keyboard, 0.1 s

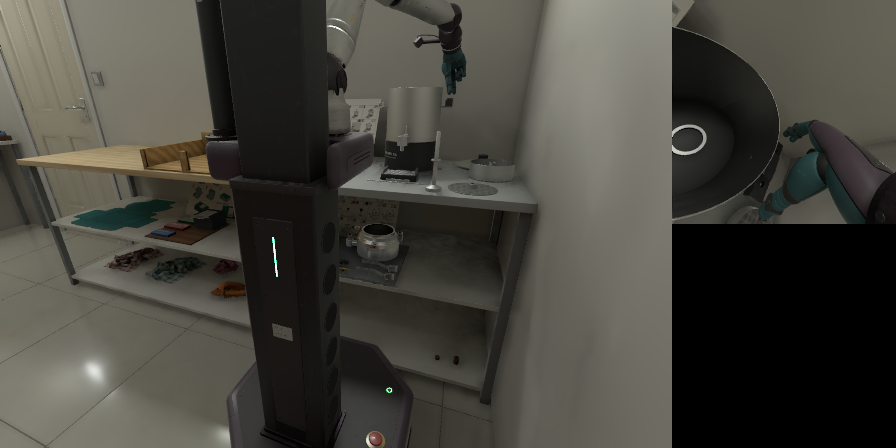R 418 -24 1235, 17 98 -8, 37 1 93, 96, tips 16 -12 123, 24 106 124, 7 106 125, -10 40 65, -22 39 58. Base. Camera 1044, -1 37 93, 100 2 0

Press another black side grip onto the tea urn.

-
